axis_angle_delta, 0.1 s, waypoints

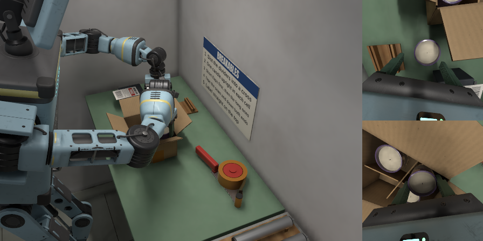R 451 98 911, 3 5 -100, 81 -59 0, 65. L 473 346 886, -1 -17 -99, -99 14 -1, 92. Base. Camera 306 -920 1794, 16 76 -63, 98 -21 1

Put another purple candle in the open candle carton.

right position: 0.0 0.0 -3.4; rotation: 0.11 0.87 0.48 0.5; gripper: 5.9
left position: -0.9 -1.5 -1.8; rotation: 0.07 -0.82 -0.56 0.2
base: 0.0 0.0 0.0
